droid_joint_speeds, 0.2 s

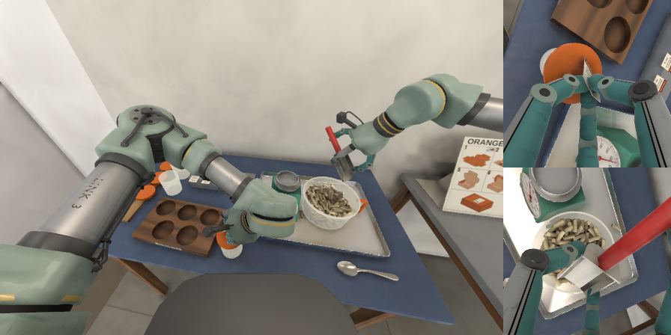R joints 121 59 -111 107 -98 74 -98, 534 -274 1046, 36 30 -88, 55 -83 -6, 88, tips 0 -11 147, 67 41 145, -54 42 145. L joints 100 2 -106 126 -142 131 126, 368 58 917, 35 41 -84, 54 65 54, 0, tips 0 10 145, 4 -1 145, -7 -2 145. Torso joints 325. Base. Head 0 40. Camera 111 -3 1369, 76 0 -65, 0 -100 0

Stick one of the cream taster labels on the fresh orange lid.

[0.00, 0.00, 0.00, 0.00, 0.00, 0.00, 0.01, 0.48, 0.000, 0.000, 0.000, 0.000, 0.000, 0.000, 0.000, 0.000, 0.000, -0.43, 0.73, 0.55, 0.05, 0.25, -0.53, -0.26, 1.00, 0.000, 0.000, 0.000, 0.000, 0.000, 0.000, 0.000, 0.000, 0.000, 0.000, 0.000, 0.000, 0.00, 0.00, 0.00]
